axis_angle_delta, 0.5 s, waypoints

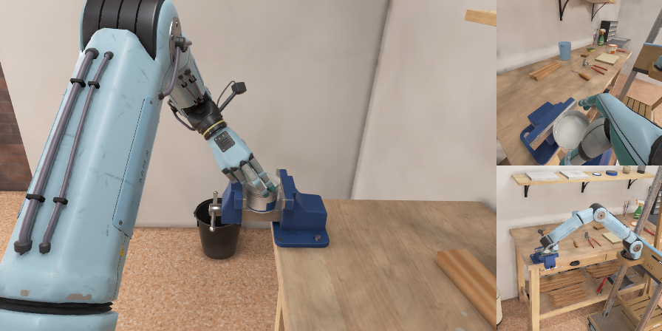R 816 -280 1023, 18 -52 -84, -95 -33 0, 96, tips 15 -11 123, 24 105 124, 6 105 125, -10 40 64, -21 39 58. Camera 89 -224 1434, 88 -4 -46, -3 -100 4

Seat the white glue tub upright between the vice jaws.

position: -2.2 6.4 8.8; rotation: -0.95 -0.31 -0.02 6.4; thumb: 0.0 -0.1 0.0; index: 0.0 0.0 0.0; middle: 0.0 0.2 0.0; ring: 0.0 0.0 0.1; little: 0.0 0.0 0.1
